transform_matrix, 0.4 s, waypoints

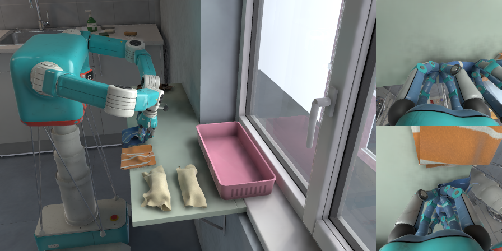R 370 -182 23, -22 13 -97, -69 68 25, 0, tips 0 -7 124, 11 0 124, 0 7 124, -4 0 121. L 369 -94 23, -21 -15 -97, 73 -68 -5, 4, tips 0 7 124, 8 0 122, 0 -10 123, -10 0 123. Base. Camera 376 -1494 768, 12 88 -47, 99 -14 -1
right matrix: -0.688 -0.690 -0.225 0.370 -0.724 0.677 0.133 -0.182 0.061 0.254 -0.965 0.023; gripper: 0.000; thumb: 0.000 -0.007 0.124; index: 0.011 0.000 0.124; middle: 0.000 0.007 0.124; ring: -0.004 0.000 0.121
left matrix: 0.653 0.728 -0.211 0.369 0.714 -0.684 -0.151 -0.094 -0.254 -0.052 -0.966 0.023; gripper: 0.004; thumb: 0.000 0.007 0.124; index: 0.008 0.000 0.122; middle: 0.000 -0.010 0.123; ring: -0.010 0.000 0.123
base: 0.000 0.000 0.000

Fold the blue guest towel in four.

right matrix: -0.686 -0.694 -0.217 0.370 -0.725 0.676 0.132 -0.185 0.055 0.248 -0.967 0.026; gripper: 0.061; thumb: 0.000 -0.035 0.123; index: 0.037 0.000 0.123; middle: 0.000 0.038 0.123; ring: -0.036 0.000 0.123
left matrix: 0.652 0.728 -0.211 0.369 0.714 -0.684 -0.150 -0.091 -0.253 -0.053 -0.966 0.027; gripper: 0.061; thumb: 0.000 0.037 0.123; index: 0.038 0.000 0.123; middle: 0.000 -0.037 0.123; ring: -0.037 0.000 0.123
